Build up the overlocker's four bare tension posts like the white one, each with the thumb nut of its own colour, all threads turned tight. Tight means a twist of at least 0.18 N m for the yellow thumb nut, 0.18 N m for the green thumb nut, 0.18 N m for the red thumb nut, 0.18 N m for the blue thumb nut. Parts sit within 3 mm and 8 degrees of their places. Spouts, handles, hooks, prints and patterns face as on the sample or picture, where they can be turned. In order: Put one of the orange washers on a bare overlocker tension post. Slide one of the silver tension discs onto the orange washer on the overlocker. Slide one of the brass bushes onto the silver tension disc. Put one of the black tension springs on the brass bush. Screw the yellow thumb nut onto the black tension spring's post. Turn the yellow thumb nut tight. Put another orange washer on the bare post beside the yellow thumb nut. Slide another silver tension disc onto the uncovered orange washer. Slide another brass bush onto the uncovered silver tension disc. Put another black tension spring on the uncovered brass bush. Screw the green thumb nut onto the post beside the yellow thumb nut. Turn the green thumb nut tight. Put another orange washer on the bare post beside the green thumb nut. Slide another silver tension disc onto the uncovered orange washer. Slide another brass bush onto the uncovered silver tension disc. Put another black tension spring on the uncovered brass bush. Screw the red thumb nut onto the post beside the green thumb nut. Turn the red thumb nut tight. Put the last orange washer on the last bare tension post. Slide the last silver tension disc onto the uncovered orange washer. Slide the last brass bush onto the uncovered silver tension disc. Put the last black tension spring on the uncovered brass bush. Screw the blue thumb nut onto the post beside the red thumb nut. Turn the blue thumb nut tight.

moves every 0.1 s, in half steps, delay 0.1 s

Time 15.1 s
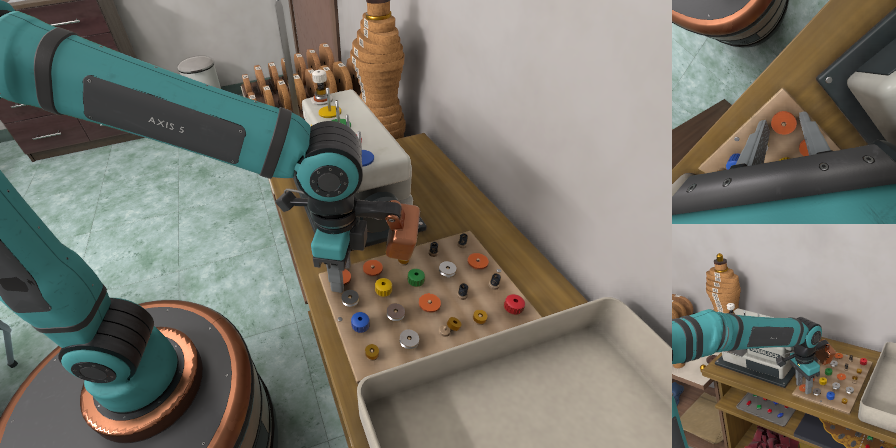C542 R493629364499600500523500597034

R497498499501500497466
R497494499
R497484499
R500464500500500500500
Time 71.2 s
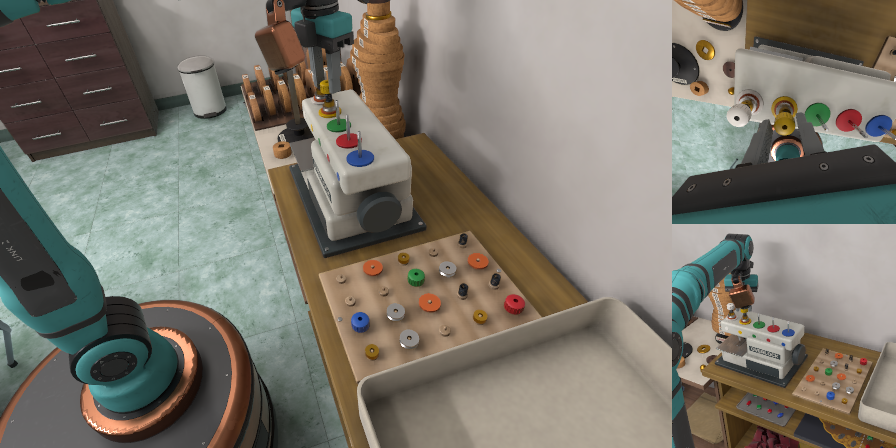C542 R491576435500600500567500426034

R497500499500428500500
R499500498500392500500
R499498498500368500500
R499498498500358500500
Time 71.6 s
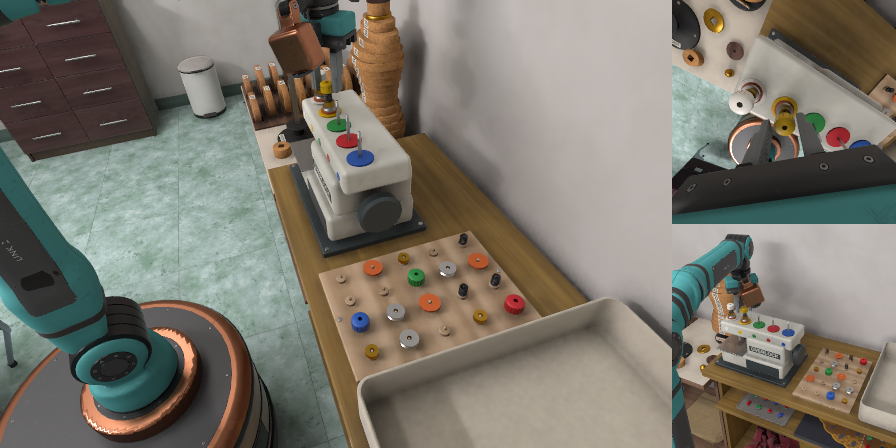C542 R491577435500600500594500467034

R497498499500354500500
R497498499502352499500
R497498499502350499500
R497496499502350499500
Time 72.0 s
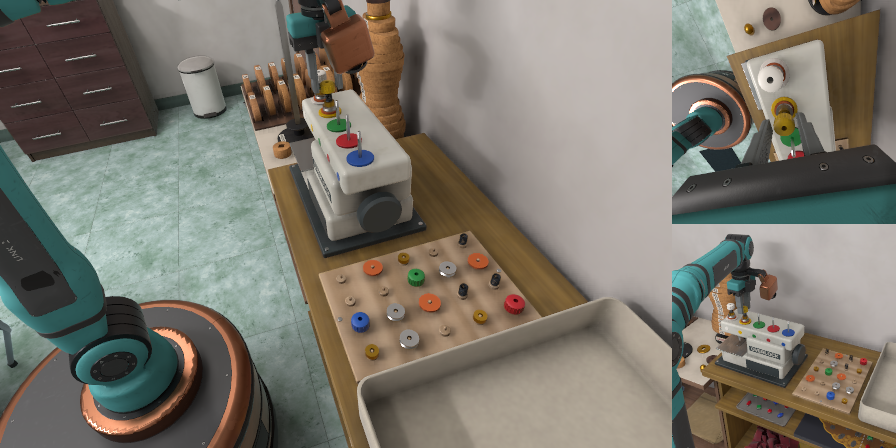C542 R491577435500600500589500546034

R497496499500352500500
R498498501500352500500
R498498501500352500500
R499498498502352499500
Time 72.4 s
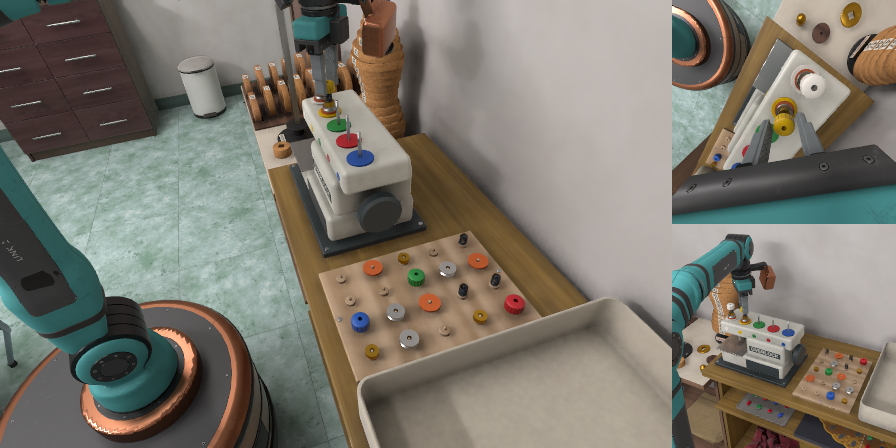C542 R491576435499600499526501597034

R499498498502352499500
R499498498502352499500
R497498499500352500500
R497498499500350500500
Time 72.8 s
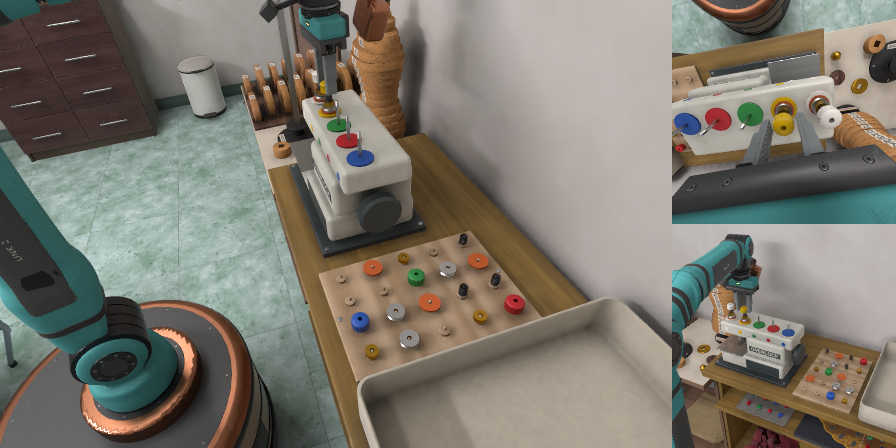C542 R491577435500600500447500585034

R497498499500350500500
R497498499500352500500
R499498498500352500500
R499496498500352500500
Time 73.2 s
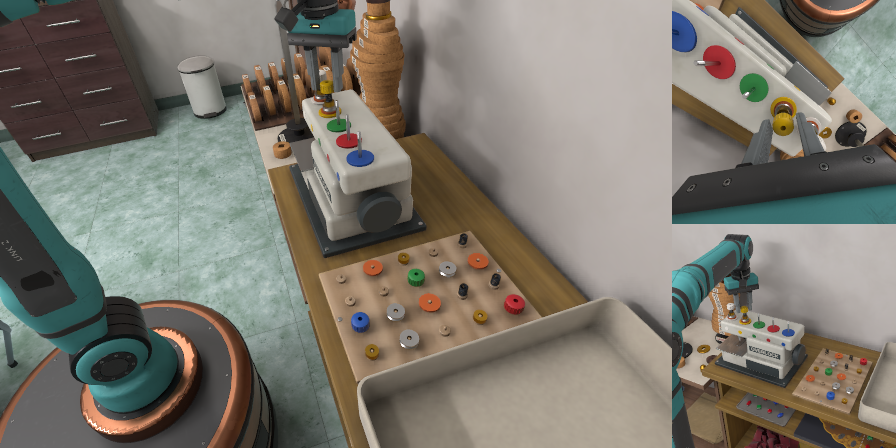C542 R491577435500600499402500518034

R499496498501352502500
R497498499501352502500
R498498501501352502500
R498498501500352500500
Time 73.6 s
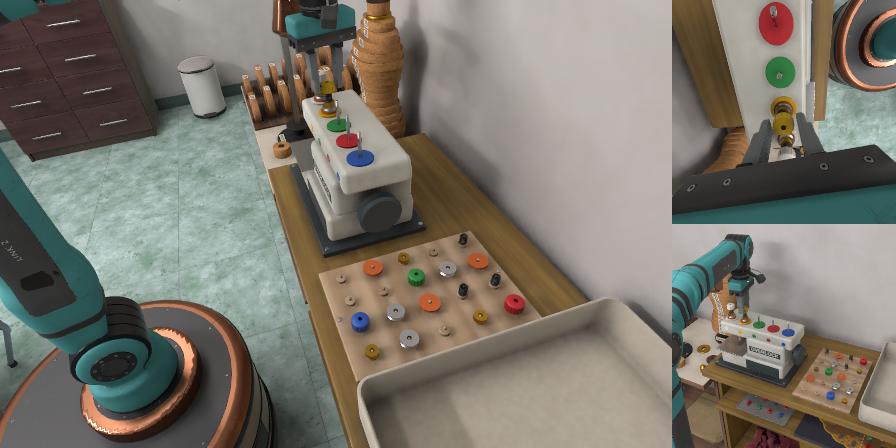C542 R491576435500600500420500440034

R499498498500352500500
R499498498500350500500
R497498499500350500500
R497498499500358500500
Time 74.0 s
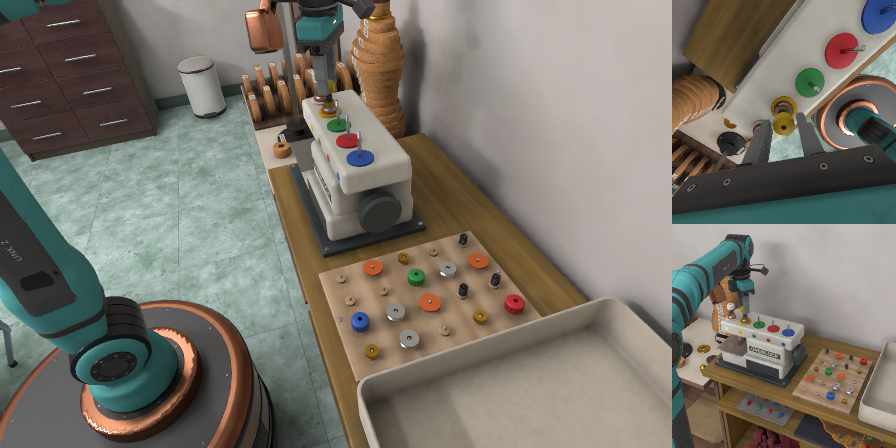C542 R491576435500600500491500400034

R497498499500398500500
R497498499500442500500
hold
hold
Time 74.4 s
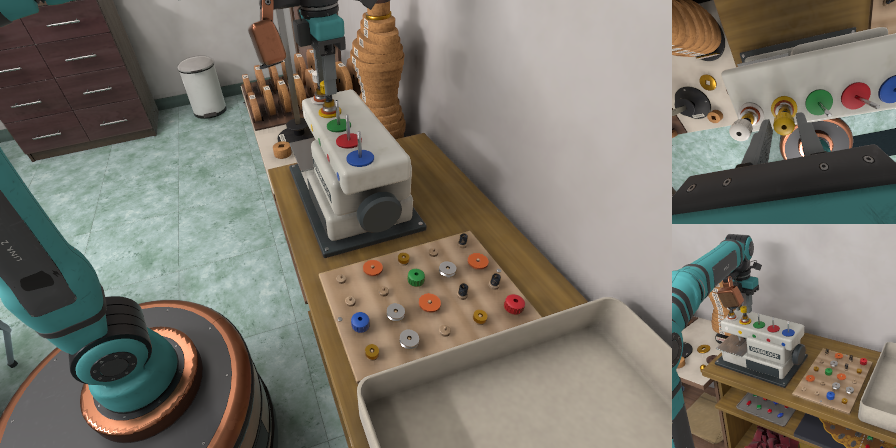C542 R491577435500600500535500406034

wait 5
R499498498
hold
hold
R499498498500500500466
hold
hold
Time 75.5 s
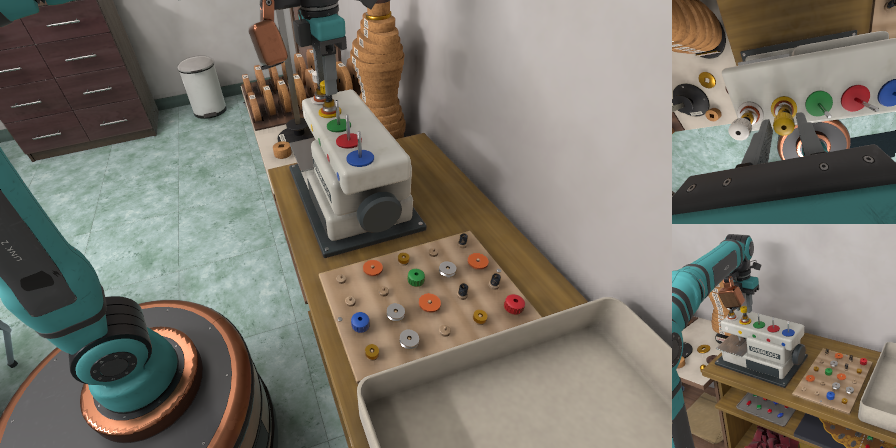C542 R491577435500600500536500407026

hold
R497498499500524500500
R497498499500564500500
R497498499500604500500
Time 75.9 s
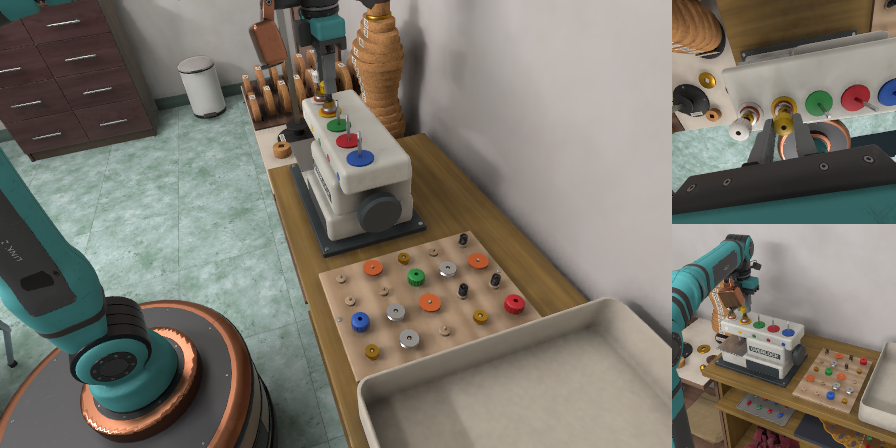C542 R491577435500600500530500405025

R499498498500630500500
R499498498500642500500
R499498498500648500500
R499498498500650500500
